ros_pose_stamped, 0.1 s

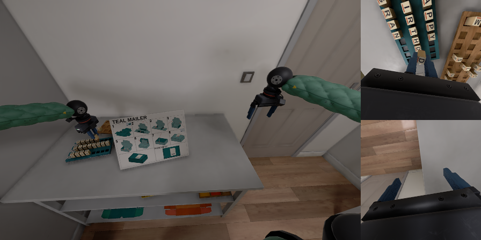R 600 -517 1081, 0 0 -100, 0 100 0, 110. L 756 450 914, 1 1 -100, 93 -36 0, 19. Base. Camera 146 -14 1477, 77 -11 -63, -15 -99 0
right_pose: {position: {x: 0.6005, y: -0.5169, z: 1.0814}, orientation: {x: 0.000, y: -1.000, z: -0.001, w: 0.001}}
right_gripper: {position: 0.1100}
left_pose: {position: {x: 0.7559, y: 0.4502, z: 0.9138}, orientation: {x: -0.824, y: -0.567, z: -0.004, w: 0.001}}
left_gripper: {position: 0.0188}
base: {forward: 0.0000, left: 0.0000, turn_left: 0.000}

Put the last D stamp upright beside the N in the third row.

right_pose: {position: {x: 0.6005, y: -0.5168, z: 1.0818}, orientation: {x: 0.000, y: -1.000, z: -0.001, w: 0.002}}
left_pose: {position: {x: 0.7300, y: 0.4597, z: 0.9097}, orientation: {x: -0.774, y: -0.633, z: -0.004, w: 0.002}}
left_gripper: {position: 0.0090}
